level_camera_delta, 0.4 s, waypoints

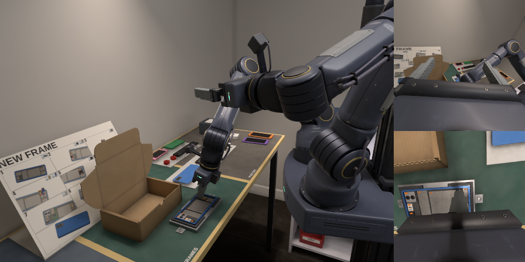R -8 514 821, -25 96 13, 48 1 88, 0. L 53 102 609, -49 7 87, 87 -10 49, 110. Camera 549, -1 32 95, 100 4 0

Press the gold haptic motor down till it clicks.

R500495502500501498500 L499499500500500500500
